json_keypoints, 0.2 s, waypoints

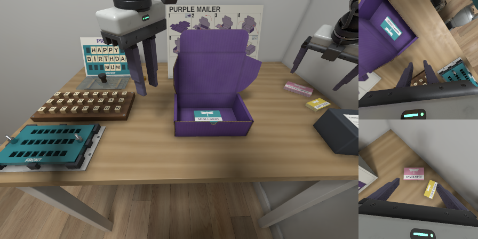R 659 -444 94, 38 -29 -88, -71 -70 -7, 128. L 476 111 145, 8 3 -100, -89 46 -5, 36. Base. Head 4 44. Camera 152 5 343, 72 5 -70, 7 -100 0
{"right": {"points": [613.7, -409.1, 199.8, 711.5, -392.4, 99.7, 605.9, -495.5, 88.7]}, "left": {"points": [467.3, 107.4, 264.8, 451.7, 123.5, 143.7, 501.1, 97.7, 146.8]}, "base": [0.0, 0.0, 0.000], "head": [0.068, 0.769]}

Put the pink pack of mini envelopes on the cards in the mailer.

{"right": {"points": [642.9, -410.4, 182.8, 743.0, -394.6, 84.8, 646.6, -506.9, 80.1]}, "left": {"points": [475.4, 119.1, 275.8, 450.8, 124.4, 155.2, 506.2, 117.8, 156.5]}, "base": [-0.2, 0.1, 0.000], "head": [0.070, 0.769]}
